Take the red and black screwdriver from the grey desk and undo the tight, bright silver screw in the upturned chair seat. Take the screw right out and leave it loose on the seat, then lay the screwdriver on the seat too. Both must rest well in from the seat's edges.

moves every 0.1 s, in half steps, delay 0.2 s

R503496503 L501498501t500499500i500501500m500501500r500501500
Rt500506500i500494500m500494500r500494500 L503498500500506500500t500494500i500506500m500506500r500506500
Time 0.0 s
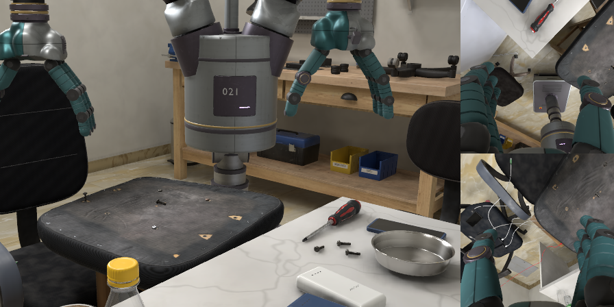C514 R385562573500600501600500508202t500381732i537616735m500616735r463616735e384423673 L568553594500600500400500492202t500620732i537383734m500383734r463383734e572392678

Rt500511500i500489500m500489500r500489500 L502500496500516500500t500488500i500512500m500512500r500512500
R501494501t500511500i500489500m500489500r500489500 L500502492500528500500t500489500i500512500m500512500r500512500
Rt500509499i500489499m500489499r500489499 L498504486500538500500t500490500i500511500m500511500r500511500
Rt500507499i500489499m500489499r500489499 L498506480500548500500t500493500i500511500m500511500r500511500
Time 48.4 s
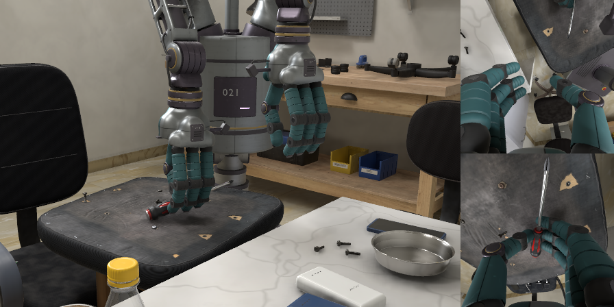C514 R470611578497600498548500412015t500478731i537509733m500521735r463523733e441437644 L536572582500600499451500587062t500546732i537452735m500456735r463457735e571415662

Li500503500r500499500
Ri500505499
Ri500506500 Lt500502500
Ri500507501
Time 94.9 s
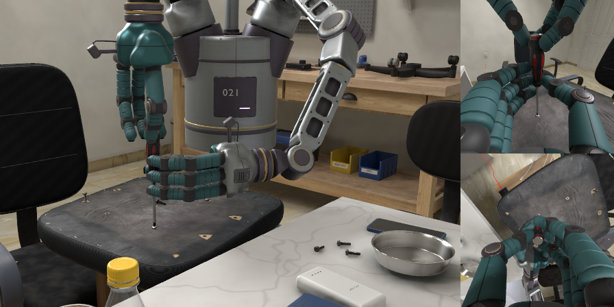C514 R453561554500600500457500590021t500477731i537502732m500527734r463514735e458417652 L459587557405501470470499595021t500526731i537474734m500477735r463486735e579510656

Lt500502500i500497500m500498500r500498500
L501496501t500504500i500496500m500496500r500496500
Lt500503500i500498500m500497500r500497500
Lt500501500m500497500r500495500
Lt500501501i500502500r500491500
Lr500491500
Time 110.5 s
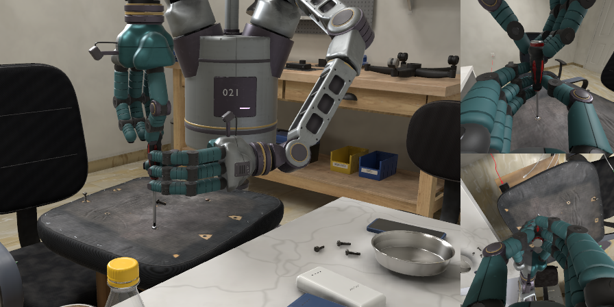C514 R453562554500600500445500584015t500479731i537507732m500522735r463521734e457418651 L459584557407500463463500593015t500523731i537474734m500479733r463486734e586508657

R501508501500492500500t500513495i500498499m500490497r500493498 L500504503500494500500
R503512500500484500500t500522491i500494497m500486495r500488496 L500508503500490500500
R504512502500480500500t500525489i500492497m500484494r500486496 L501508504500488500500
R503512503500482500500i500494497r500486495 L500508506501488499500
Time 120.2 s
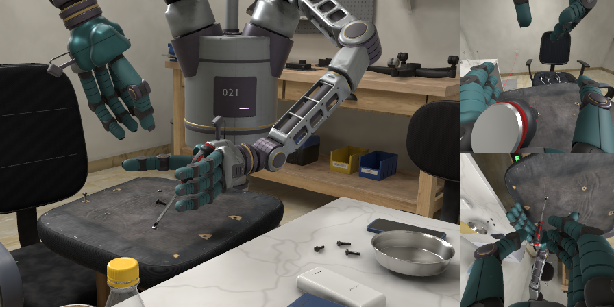C514 R447557554546588507448520583050t500460732i537538735m500538735r463538735e422433649 L459590558420500441441499580202t500620732i537383734m500383734r463384734e593515662

R490512506517520480500 L503496497500516500500
R491512505517520480500 L503494497500516500500i500500501
R491512505517520480500 L501494499500514500500
R493512507518518481500 L501496499499512499500
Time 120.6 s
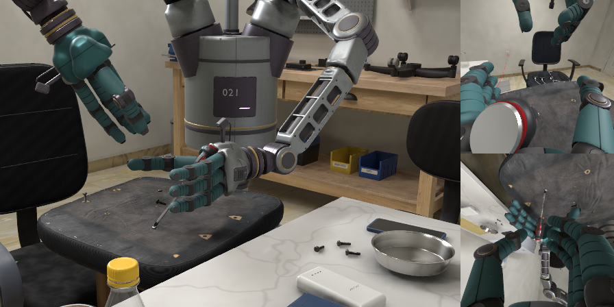C514 R445559554559580510464515592050t500460732i537538735m500538735r463538735e416446647 L459590557413500451451499587202t500620732i537382734m500383734r463384734e588510658

R493512507520518480500 L501496499499512499500
R494510505520516480500 L501494499500512500500i500501500
R494510505514512482500 L500496500500512500500
R497508505509510486500 L501496501499510499500i500501500
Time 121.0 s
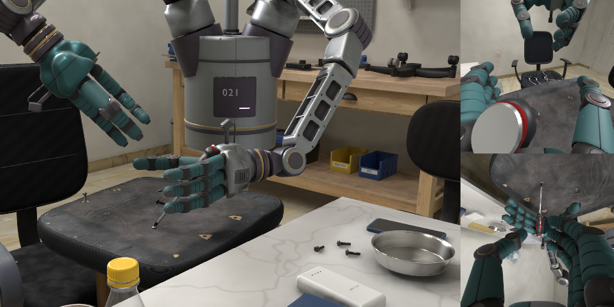C514 R443562555572568512480504598050t500460732i537538735m500538735r463538735e410464646 L459589557408500461461499592202t500620732i537383735m500383734r463384734e582509656

R501502507506506492500 L501494501499508499500
L503494500500506500500
L501496501500506500500
L501496501500506500500
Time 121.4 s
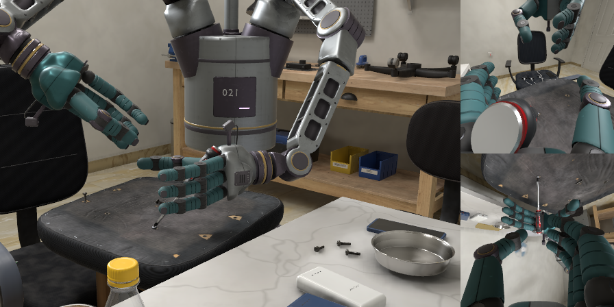C514 R442563555577563512485500599050t500460732i537538735m500538735r463538735e409473646 L459589557406500467467499594202t500620732i537384735m500383734r463384734e577509655

L500494500
hold
L500496503499500499500
hold
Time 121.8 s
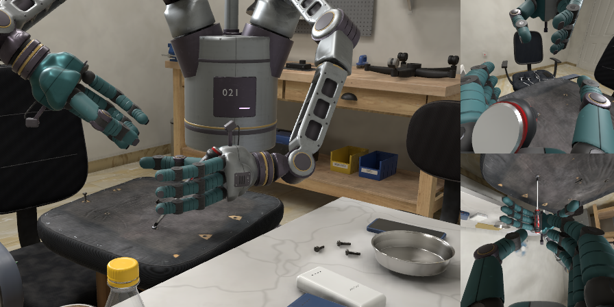C514 R442563555577563512485500599050t500460732i537538735m500538735r463538735e409473646 L459589557404500471471499596202t500620732i537384735m500383734r463384734e575510654

L501496501i500499500
hold
hold
hold
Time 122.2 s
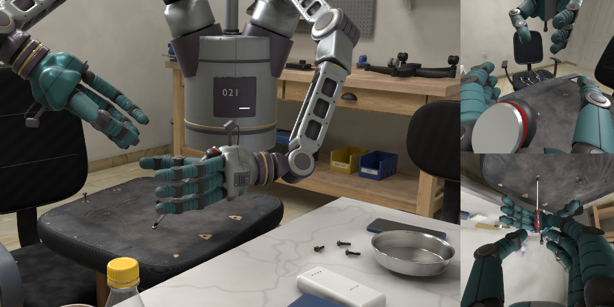C514 R442563555577563512485500599050t500460732i537538735m500538735r463538735e409473646 L459589557404500471471500596202t500620732i537383735m500383734r463384734e575510654

hold
hold
Li500501499
hold
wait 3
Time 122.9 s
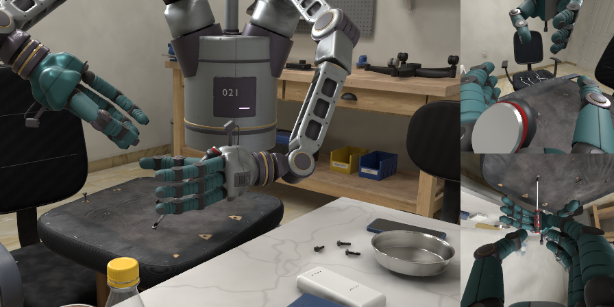C514 R442563555577563512485500599050t500460732i537538735m500538735r463538735e409473646 L459589557404500471471500596202t500620732i537384734m500383734r463384734e575510654

R505494509 Li500499500
Li500499501
hold
R504494507
hold
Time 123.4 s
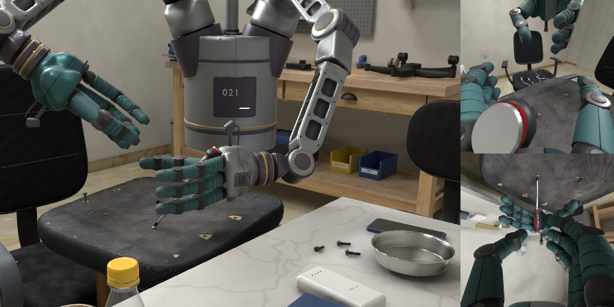C514 R442563555577563512485500599050t500460732i537538735m500538735r463538735e409472647 L459589557404500471471500596202t500620732i537382734m500383734r463384734e575510654

Rt500502500i500499500m500498500r500499500 Li500501500
R508500506
R518508508t500507498i500497499m500496499r500497499 Li500501500
R531518510t500503500i500497500m500497500r500497500
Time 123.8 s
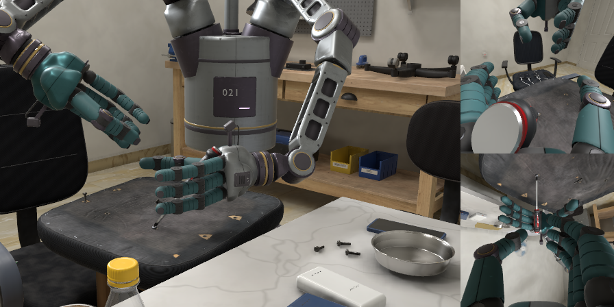C514 R442563555577563512485500599048t500461732i537538735m500537735r463537735e409471647 L459589557404500471471500596202t500620732i537383735m500383734r463384734e575510654

R540524512500502500500t500505498m500497499
R545528511t500499500i500501500m500499500r500501500
R545530511499502501500i500499500r500499500
R545532511t500498501
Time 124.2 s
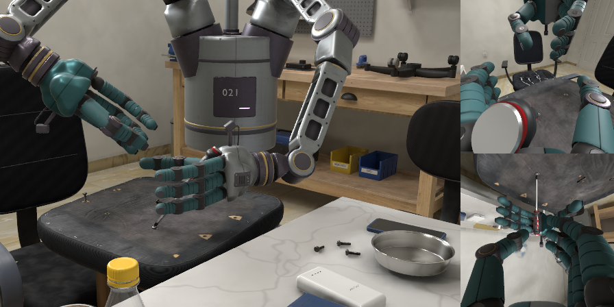C514 R449568557577562511486500599040t500465731i537535734m500534734r463535734e410468646 L459590557404500471471500596202t500620732i537384735m500383734r463384734e575510654

R545530511499502501500 Li500499500
R545530508
R545528508
R543528510
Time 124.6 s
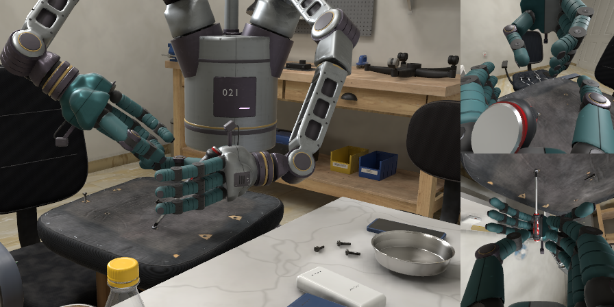C514 R460577558577562510487500599042t500463732i537534734m500534734r463534734e413466645 L459589557404500471471500596202t500620732i537383735m500383734r463384734e575510654

R541528509
R534522508
R525514507
R518508505 Li500501500
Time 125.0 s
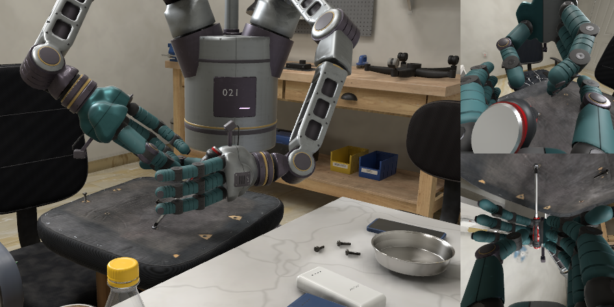C514 R467583559577562510486500599042t500463732i537534734m500534734r463534734e416468644 L459590557404500471471500596202t500620732i537383735m500383734r463384734e575510654

R517508504
R518508505
R518508505
R517508507
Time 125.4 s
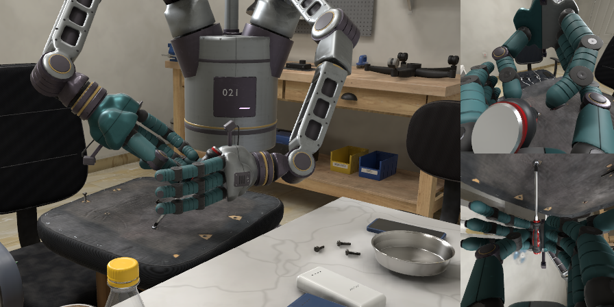C514 R471586560577563510487500599042t500463732i537534734m500534734r463534734e418468643 L459589557404500471471500596202t500620732i537384735m500383734r463384734e575510654

R515510505
R517510504
R517508504 Li500499499
R512504505
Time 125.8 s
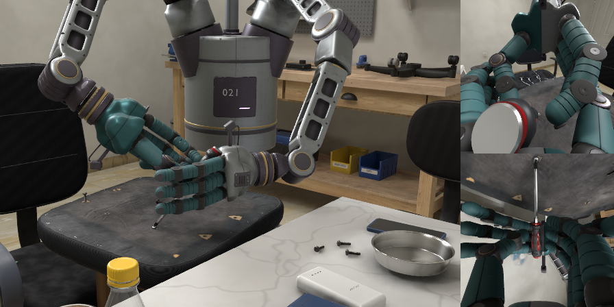C514 R475589560577563510487500599042t500463732i537534734m500534734r463534734e419470643 L459589557404500471471500596202t500620732i537384735m500383734r463384734e575510654

hold
hold
hold
hold
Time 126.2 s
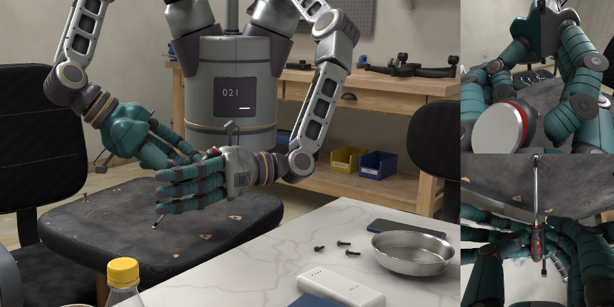C514 R476591560577563510487500599042t500463732i537534734m500534734r463534734e420470643 L459589557404500471471500596202t500620732i537383734m500383734r463384734e575510654

hold
R501496499 Li500500501
hold
hold
hold
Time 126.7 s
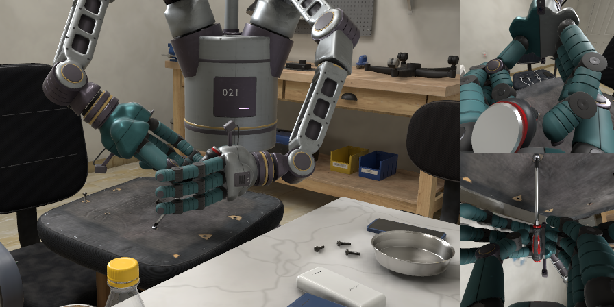C514 R476591560577563510487500599042t500463732i537534734m500534734r463534734e420471643 L459590557404500471471500596202t500620732i537382734m500383734r463384734e575510654

R501494504t500504500i500497500m500496500r500497500 Li500501500
R501492504t500505500i500496500m500495500r500496500
Rt500505500i500496500r500496500 Li500501500
Rt500505500i500496500m500495500r500496500
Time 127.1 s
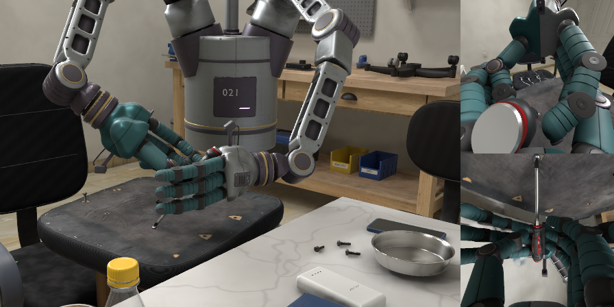C514 R476590560577563510487500599037t500466732i537532734m500531734r463532734e420470643 L459589557404500471471500596202t500620732i537383735m500383734r463384734e575510654

Rt500505500i500496500m500495500r500496500
Rt500505500i500496500r500496500
Rt500505500i500496500m500495500r500496500
Rt500505500i500496500m500495500r500501500
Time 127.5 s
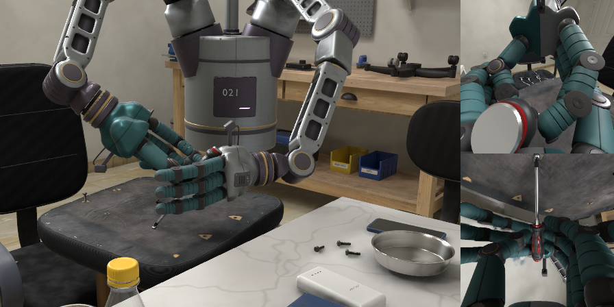C514 R476590560577563510487500599026t500472732i537527734m500525734r463528734e420470643 L459590557404500471471500596202t500620732i537384735m500383734r463384734e575510654

Rt500499500i500496500 Li500499500
Rt500499500i500496500m500499500
Ri500496500m500500499
Ri500496500
Ri500496500
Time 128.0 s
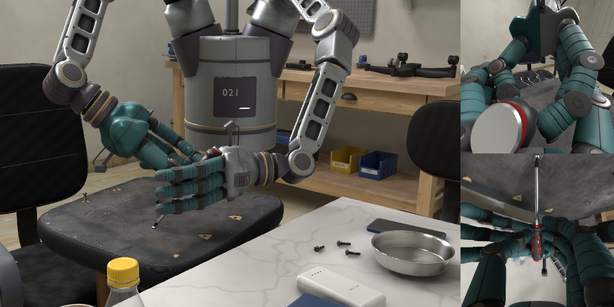C514 R476590560577563510487500599022t500473732i537522734m500523735r463529735e420470643 L459589557404500471471500596202t500620732i537383735m500383734r463384734e574510654

Ri500496500
Ri500496500m500501500
Ri500496500 Li500501500
Rt500502499i500499500m500500501r500499500
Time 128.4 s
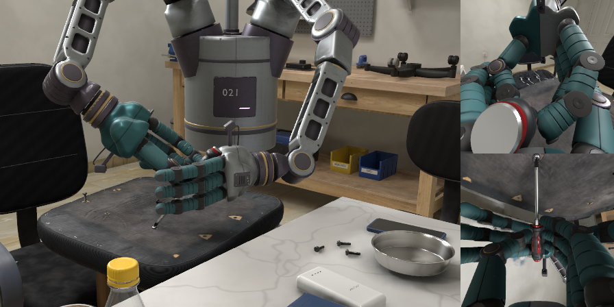C514 R476590560577563510487500599023t500473732i537517735m500524734r463529734e420470643 L459589557404500471471500596202t500620732i537383735m500383734r463384734e574510654

Rt500506498i500498499m500498499r500497499
Rt500508497m500497499r500496499
Rt500507498i500497498m500497499
Rt500508498i500495498m500496499r500496499
Rt500509497r500495499
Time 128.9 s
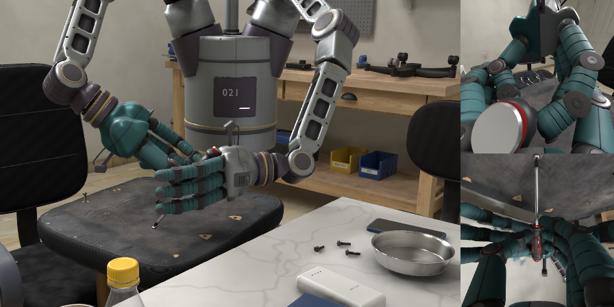C514 R476590560577563510487500599020t500475731i537517735m500523734r463528734e420470643 L459589557404500471471500596202t500620732i537384735m500383734r463384734e574510654

Ri500494498m500495499 Li500499499
Rt500509497r500494499
hold
Rr500494498
hold
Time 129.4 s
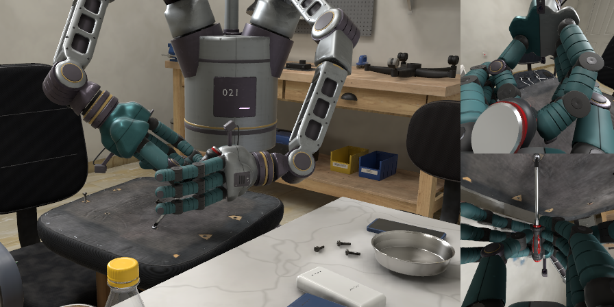C514 R476590560577563510487500599019t500475731i537516734m500522734r463527735e420470643 L459590557404500471471500596202t500620732i537383734m500383734r463384734e575510654

hold
hold
Li500500501
hold
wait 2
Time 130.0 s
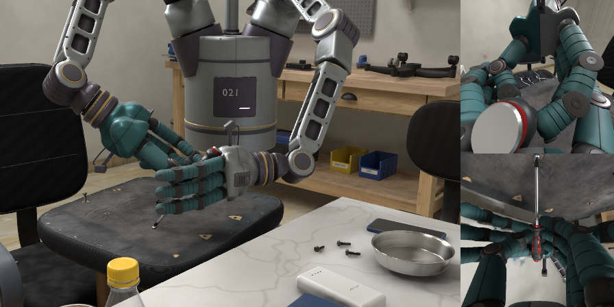C514 R476590560577563510487501599019t500475731i537516734m500522734r463527734e420470643 L459590557404500471471500596202t500620732i537382734m500383734r463384734e575510654

Li500501500
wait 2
L507496505t500494500m500506500r500506500
L515494508t500489500m500512500r500512500
L532492512t500489500m500512500r500512500
L549490516t500491500m500512500r500511500
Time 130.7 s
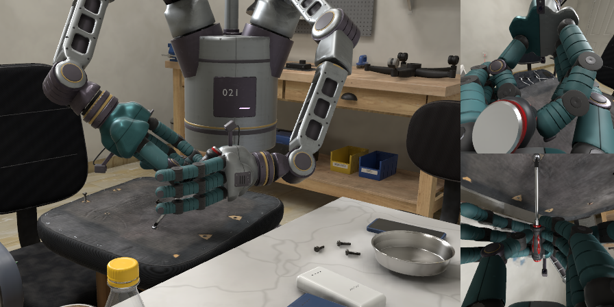C514 R476590560577563510487500599019t500475731i537516734m500522734r463527734e420470643 L460590557404501471471500596196t500614732i537384735m500390735r463390735e576509655

L574488523t500493500m500512500r500511500
L590486529t500494500m500512500r500511500
L600484531t500494499m500512500r500511500
L600482531501504499500t500494499m500512500r500512500
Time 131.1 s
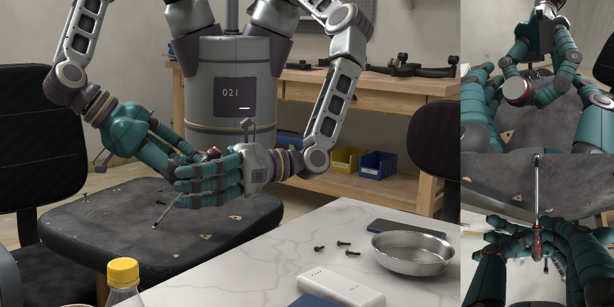C514 R476590560577563510487500599019t500475731i537516734m500522734r463527734e420470643 L474588561405501469469500595170t500603733i537384735m500406735r463405735e589504657

R503492503 L600478531505504490500t500494499m500512500r500512500
R505488503 L596472530510502481500t500494500m500512500r500512500
R508476503 L578464524513502470500t500493500m500512500r500512500e551382506
R510468505499500501500 L560462519515504463500t500493500m500512500r500512500
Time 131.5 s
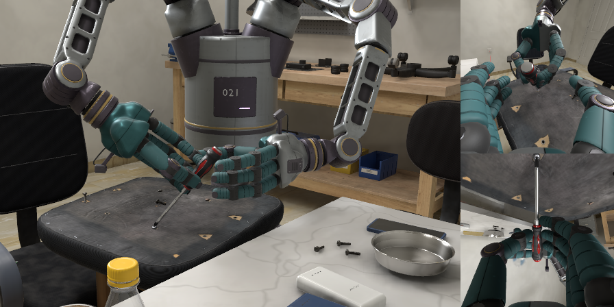C514 R477590560577563510487500599019t500475731i537516734m500522734r463527734e420470643 L495585568406509469468498595148t500596732i537384735m500420735r463419735e606489660

R508464506485488508500t500510496m500495498 L550460517517504458500t500492500m500512500r500512500e517364507
R504466510465470515500t500512496i500494498m500494498r500493498 L549460516518504454500t500492500m500512500r500512500e502364509
R502472514452454519500t500514494i500492497m500493497r500492497 L552462516520504453500t500492500m500512500r500512500e467350502
R499486517449448521500 L546462515520504450500t500492500m500512500r500512500e421342490
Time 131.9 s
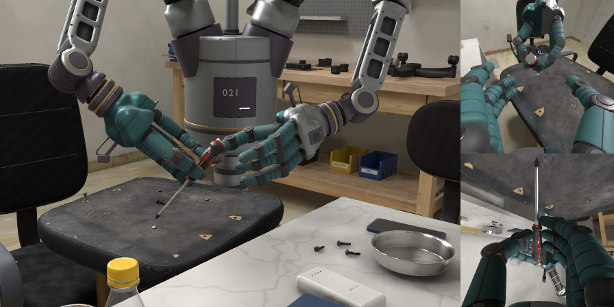C514 R478584561573568510476512596019t500475731i537516734m500522734r463527734e421458643 L507579572413540471467496594125t500588732i537384735m500435735r463434735e614459664

R495496515451444523500 L543466512521502449500t500492500m500512500r500512500e397350490
R495498515453442523500t500514495m500493498 L540470512520500447500t500492500m500512500r500512500e386368492
R495498515456440523500 L540478512520500447500t500492500m500512500r500512500e377390492
R498500515460440525500 L536484511519500449500t500492500m500505500r500505500e365412489
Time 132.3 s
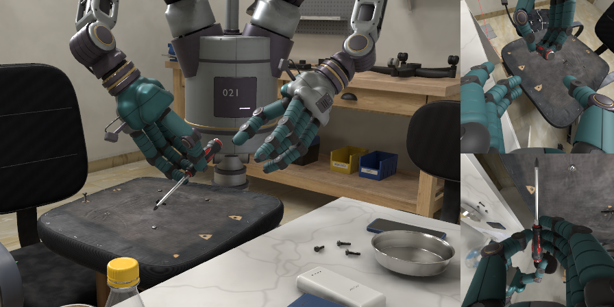C514 R477584564557582508437538568018t500476731i537516734m500522734r463527734e425442645 L518574576433571479464494593102t500580732i537384735m500449735r463448735e599428665

R499502514466440525500 L535486509517498447500t500491500m500504500r500505500e353430489
R501504516469438525500 L533488510517498447500t500491500m500502500r500503500e349446490
R499504517472436525500 L532488509517498447500t500490500e348464488
R499506517474434525500 L535490509517498447500t500489500e348484488
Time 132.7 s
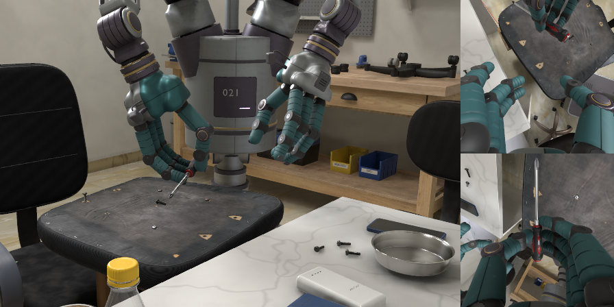C514 R476586566539592505409538519018t500476731i537516734m500522734r463527734e431432647 L527573579461591488459495591086t500570732i537384735m500456735r463456735e574411665

R498508515477432528500 L532490509516498448500t500488500e351502489
R499512517481430530500 L525492507512498457500t500488500
R501512516484428527500 L517492504509498468500t500488500
R501514516487428528500 Lt500488500
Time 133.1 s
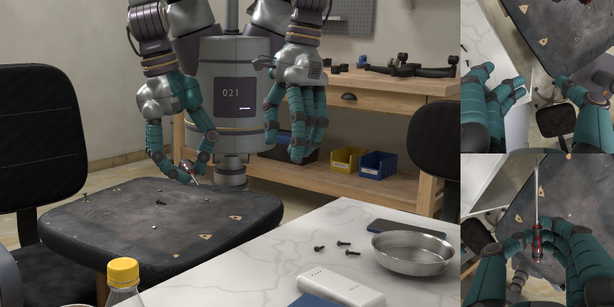C514 R475589569519598502408519465018t500476731i537516734m500522734r463527734e441426648 L535572581492600499456498590073t500558732i537384735m500457735r463457735e549408664

R499516517490426525500e547510493 L500496500500502492500t500496499i500504501m500503499r500503499
R499516517495426521500e530516492 L501498501t500499500i500501500m500501500r500501500
R493518517498424515500 Lt500497500i500506500m500499500r500499500
R495518515500424508500 L499494501i500510499m500499500r500499500
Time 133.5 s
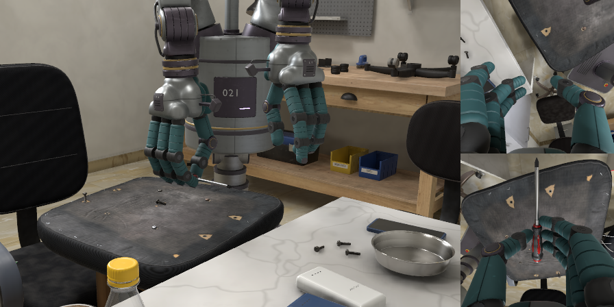C514 R473593572502600499441501419018t500476731i537516734m500522734r463527734e449425648 L536572581500600501456499590063t500549732i537386735m500458734r463458734e542409664

R493518517501424504500 L499496501i500511499m500499500r500499500
R492516518501424501500 Li500510499
R492518518501426501500 Li500512500
R492522515501428501500 Li500512500
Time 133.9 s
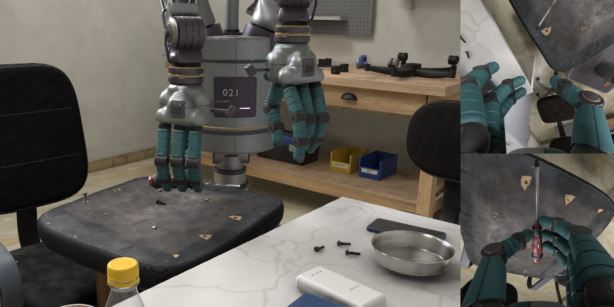C514 R472598576498600499504499400018t500476731i537516734m500522734r463527734e445428647 L536572581500600501456500590061t500546732i537400734m500457734r463457734e541409664

R495526512500438500500 Li500513500
R495532510500460500500 Li500512500
R498530507500482500500 Li500513500
R503524503500494500500 Li500513500
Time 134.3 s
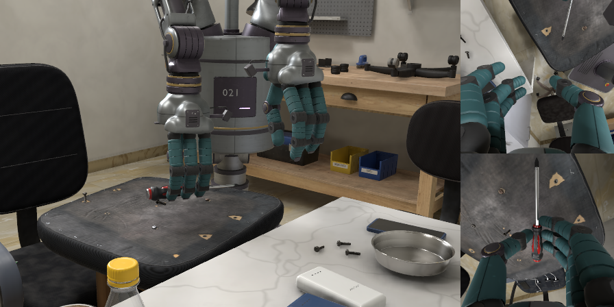C514 R470604577498600499541500409018t500476731i537516734m500522734r463527734e440432645 L536572581500600500456500590060t500546732i537414734m500457734r463457734e541409664

R503514500 L503496503i500513500
R501504501 Li500513500
R500496503 Li500512500
Li500512500
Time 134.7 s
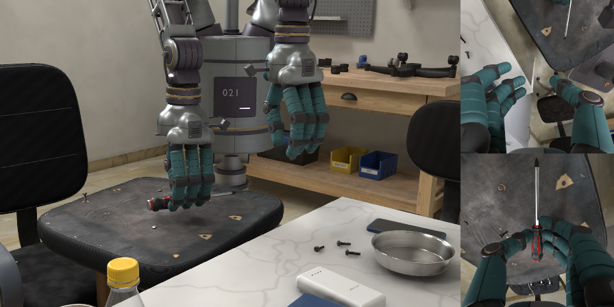C514 R471609577498600499544500410018t500476731i537516734m500522734r463527734e440436644 L536572581500600500456500590061t500546732i537429734m500457734r463457734e541409664

Li500512500
Li500512500
Li500512500
Li500512500
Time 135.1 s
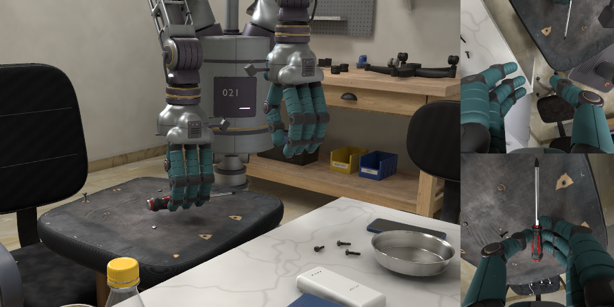C514 R470609578498600499544500410018t500476731i537516734m500522734r463527734e440436644 L536572581500600501456500590061t500546732i537446734m500457734r463457734e541409664

R501496501500498500500 Lt500495499i500501500m500502500r500502500
Lt500486497i500502499m500507499r500507499
Lt500501500i500503500m500499500r500499500
Lt500504500i500506500m500498500r500498500
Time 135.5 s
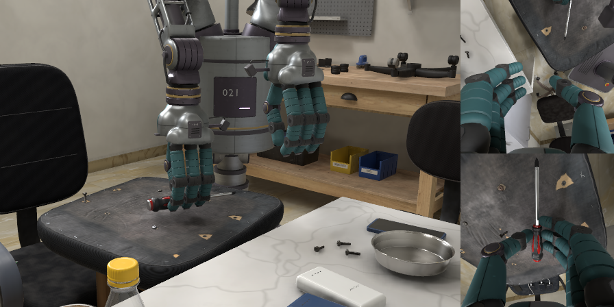C514 R471609578499600499545500411018t500476731i537516734m500522734r463527734e440436644 L536572581500600501456500590054t500542731i537451734m500459734r463459734e541409664

Lt500507502
R500498503 Lt500503501
R500502503
R500506503
